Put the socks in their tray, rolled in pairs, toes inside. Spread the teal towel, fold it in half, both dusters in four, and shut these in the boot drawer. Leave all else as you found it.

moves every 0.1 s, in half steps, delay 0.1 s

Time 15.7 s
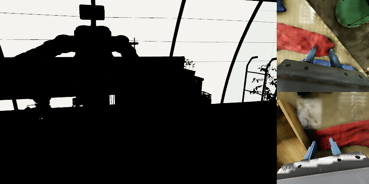C513 R378618484500600500479500598042e278541561 L404619561500600500569500573042e521573605

hold
R502494502
hold
hold
R502502502 L502502500
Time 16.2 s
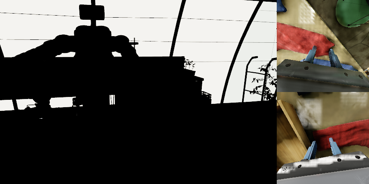C513 R378618484500600500479500598042e278541561 L404618561500600500569500573042e521573605

R503506503 L502506500
R503510503500498502500 L502510500
R503508503 L500510500
R503508503 L500510500
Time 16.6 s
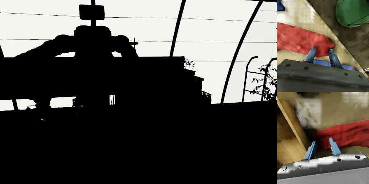C513 R378620484500600500478500598042e279542561 L404620561500600500569500573042e521574606

R503508503498500500500 L500508500
R502506502 L502504502502498500500
hold
hold
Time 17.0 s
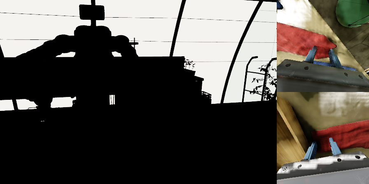C513 R378622484500600499478500597042e279543561 L404622561500600500569500573042e521575606

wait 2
R502500502 L502500500
R502502502 L502502500
L502502502
hold
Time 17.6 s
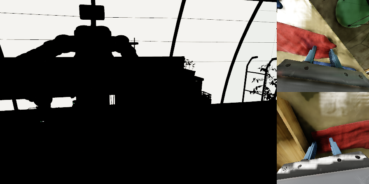C513 R378622484500600499478501597042e280543561 L404622561500600501568499573042e521575606

hold
R502500502500500500492 L502502502500500500492
hold
hold
hold
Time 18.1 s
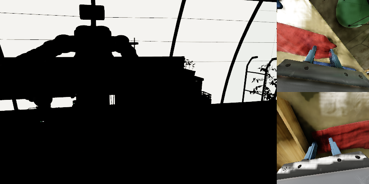C513 R378622484500600499478501597034e280543561 L404622561500600500568500573042e521575606

hold
hold
R502500502500500500493 L502500502500500500493
hold
hold
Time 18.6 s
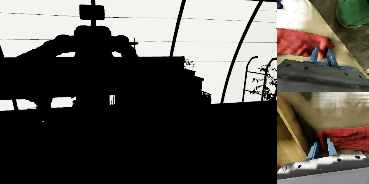C513 R378622484500600499478501597027e280543561 L404622561500600500568500573027e521575606

hold
R500500502500500500493 L502502502500500500493
hold
hold
